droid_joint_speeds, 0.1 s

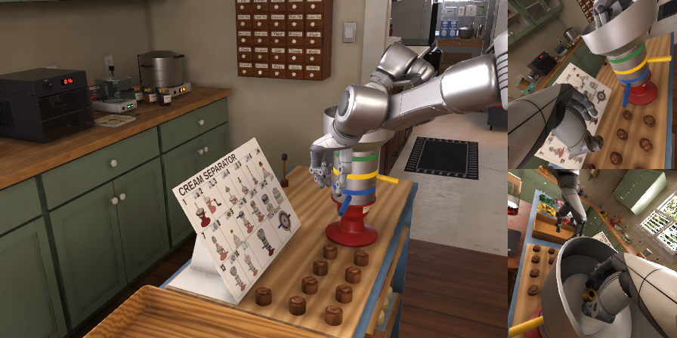R joints 58 24 -48 127 44 -91 42, 530 63 311, 7 6 -100, 64 76 9, 28, tips 15 28 134, 27 71 135, 9 74 135, -11 46 62. L joints 77 97 -92 135 73 -32 23, 527 311 269, 0 1 -100, -76 64 0, 39, tips 14 -23 134, 26 -79 136, 7 -79 135, -11 -43 71. Torso joints 809. Base. Camera 267 1254 679, 41 -84 -35, -90 -43 -2

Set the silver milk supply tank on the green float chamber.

[0.00, 0.00, 0.00, 0.00, 0.00, 0.00, 0.00, 0.65, 0.000, 0.000, 0.000, 0.000, 0.000, 0.000, -0.007, -0.009, -0.001, 0.000, -0.008, 0.021, 0.00, 0.00, 0.00, 0.00, 0.00, 0.00, 0.00, 0.62, 0.000, 0.000, 0.000, 0.000, 0.000, 0.000, 0.000, 0.000, 0.000, 0.000, 0.000, 0.000, 0.000, 0.000, 0.000, 0.00]
